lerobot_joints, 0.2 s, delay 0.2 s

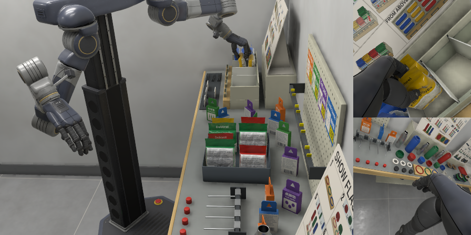R joints 104 37 -41 120 62 -109 -22, 291 -444 1109, 0 -1 -100, 100 0 0, 96, tips 15 -12 123, 21 106 124, 4 106 125, -13 107 122, -28 104 102. L joints 70 83 118 63 -54 -84 -126, 142 708 955, 13 8 -99, -92 -35 -15, 8, tips 16 -36 124, 21 -59 125, 4 -59 124, -13 -56 122, -28 -57 110. Torso joints 696. Base. Camera 1200 -979 1708, -60 64 -48, 76 64 -9
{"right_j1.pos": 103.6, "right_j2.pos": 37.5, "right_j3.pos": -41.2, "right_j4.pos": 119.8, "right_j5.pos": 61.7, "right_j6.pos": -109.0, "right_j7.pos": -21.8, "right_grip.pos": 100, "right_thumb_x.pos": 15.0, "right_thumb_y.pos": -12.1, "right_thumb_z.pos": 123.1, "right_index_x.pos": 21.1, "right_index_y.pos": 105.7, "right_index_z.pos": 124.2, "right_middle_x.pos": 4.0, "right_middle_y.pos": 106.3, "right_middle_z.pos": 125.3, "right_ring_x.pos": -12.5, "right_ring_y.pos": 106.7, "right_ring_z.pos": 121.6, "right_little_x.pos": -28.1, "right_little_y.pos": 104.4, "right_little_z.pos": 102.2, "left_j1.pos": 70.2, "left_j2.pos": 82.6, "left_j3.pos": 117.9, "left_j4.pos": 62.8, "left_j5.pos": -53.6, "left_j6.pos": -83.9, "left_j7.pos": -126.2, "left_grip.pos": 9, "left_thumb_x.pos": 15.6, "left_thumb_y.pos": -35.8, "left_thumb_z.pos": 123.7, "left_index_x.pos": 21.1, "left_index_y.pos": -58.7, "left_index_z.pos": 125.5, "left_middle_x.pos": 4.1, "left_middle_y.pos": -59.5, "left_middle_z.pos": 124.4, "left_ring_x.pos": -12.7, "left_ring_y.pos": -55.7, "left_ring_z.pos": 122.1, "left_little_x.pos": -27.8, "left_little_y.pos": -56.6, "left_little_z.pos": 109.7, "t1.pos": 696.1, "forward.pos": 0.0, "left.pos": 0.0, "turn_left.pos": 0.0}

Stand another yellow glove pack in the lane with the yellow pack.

{"right_j1.pos": 103.6, "right_j2.pos": 37.6, "right_j3.pos": -41.1, "right_j4.pos": 119.8, "right_j5.pos": 61.8, "right_j6.pos": -109.0, "right_j7.pos": -21.7, "right_grip.pos": 100, "right_thumb_x.pos": 14.9, "right_thumb_y.pos": -12.0, "right_thumb_z.pos": 123.1, "right_index_x.pos": 21.1, "right_index_y.pos": 105.6, "right_index_z.pos": 124.3, "right_middle_x.pos": 3.9, "right_middle_y.pos": 106.3, "right_middle_z.pos": 125.3, "right_ring_x.pos": -12.6, "right_ring_y.pos": 106.7, "right_ring_z.pos": 121.6, "right_little_x.pos": -28.2, "right_little_y.pos": 104.3, "right_little_z.pos": 102.2, "left_j1.pos": 71.5, "left_j2.pos": 81.5, "left_j3.pos": 121.4, "left_j4.pos": 63.2, "left_j5.pos": -50.3, "left_j6.pos": -82.9, "left_j7.pos": -128.6, "left_grip.pos": 13, "left_thumb_x.pos": 15.1, "left_thumb_y.pos": -30.7, "left_thumb_z.pos": 124.2, "left_index_x.pos": 21.2, "left_index_y.pos": -63.2, "left_index_z.pos": 125.4, "left_middle_x.pos": 4.1, "left_middle_y.pos": -64.5, "left_middle_z.pos": 125.5, "left_ring_x.pos": -12.7, "left_ring_y.pos": -63.8, "left_ring_z.pos": 121.6, "left_little_x.pos": -28.3, "left_little_y.pos": -65.3, "left_little_z.pos": 109.7, "t1.pos": 695.3, "forward.pos": 0.1, "left.pos": -0.1, "turn_left.pos": 0.0}
